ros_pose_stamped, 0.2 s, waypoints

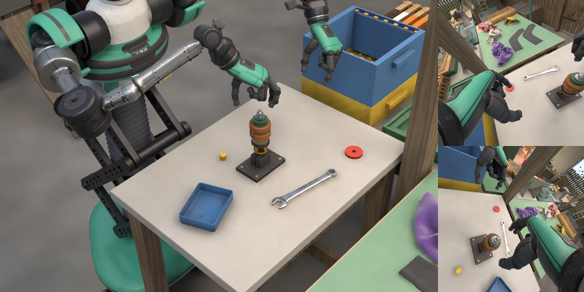R 501 60 1058, -1 0 -100, 73 68 -1, 72, tips 15 3 125, 24 90 126, 6 90 126, -10 40 66, -22 39 60. L 521 282 1036, -9 -32 -94, -100 6 7, 41, tips 15 -9 124, 15 -85 125, 6 -43 74, -10 -40 66, -22 -39 60. Base. Camera 1348 -825 1941, -57 51 -64, 70 71 -6
right_pose: {position: {x: 0.5007, y: 0.0601, z: 1.0583}, orientation: {x: -0.400, y: -0.916, z: 0.003, w: 0.002}}
right_gripper: {position: 0.0720}
right_thumb: {thumb_x: 0.0150, thumb_y: 0.0033, thumb_z: 0.1245}
right_index: {index_x: 0.0237, index_y: 0.0902, index_z: 0.1256}
right_middle: {middle_x: 0.0062, middle_y: 0.0904, middle_z: 0.1255}
right_ring: {ring_x: -0.0104, ring_y: 0.0401, ring_z: 0.0658}
right_little: {little_x: -0.0218, little_y: 0.0387, little_z: 0.0596}
left_pose: {position: {x: 0.5206, y: 0.2822, z: 1.0362}, orientation: {x: 0.682, y: -0.712, z: 0.086, w: 0.144}}
left_gripper: {position: 0.0408}
left_thumb: {thumb_x: 0.0150, thumb_y: -0.0085, thumb_z: 0.1243}
left_index: {index_x: 0.0154, index_y: -0.0851, index_z: 0.1255}
left_middle: {middle_x: 0.0060, middle_y: -0.0434, middle_z: 0.0742}
left_ring: {ring_x: -0.0098, ring_y: -0.0403, ring_z: 0.0662}
left_little: {little_x: -0.0215, little_y: -0.0388, little_z: 0.0595}
base: {forward: 0.0000, left: 0.0000, turn_left: 0.000}

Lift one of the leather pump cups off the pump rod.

right_pose: {position: {x: 0.4995, y: 0.0824, z: 1.0350}, orientation: {x: -0.384, y: -0.923, z: -0.001, w: 0.004}}
right_gripper: {position: 0.0719}
right_thumb: {thumb_x: 0.0151, thumb_y: 0.0034, thumb_z: 0.1246}
right_index: {index_x: 0.0236, index_y: 0.0904, index_z: 0.1256}
right_middle: {middle_x: 0.0062, middle_y: 0.0906, middle_z: 0.1256}
right_little: {little_x: -0.0213, little_y: 0.0392, little_z: 0.0592}
left_pose: {position: {x: 0.5260, y: 0.3297, z: 1.0342}, orientation: {x: 0.582, y: -0.787, z: 0.108, w: 0.173}}
left_gripper: {position: 0.0407}
left_thumb: {thumb_x: 0.0152, thumb_y: -0.0086, thumb_z: 0.1243}
left_index: {index_x: 0.0154, index_y: -0.0852, index_z: 0.1255}
left_middle: {middle_x: 0.0057, middle_y: -0.0436, middle_z: 0.0737}
left_ring: {ring_x: -0.0099, ring_y: -0.0403, ring_z: 0.0662}
left_little: {little_x: -0.0213, little_y: -0.0387, little_z: 0.0595}
base: {forward: 0.0001, left: 0.0000, turn_left: 0.000}
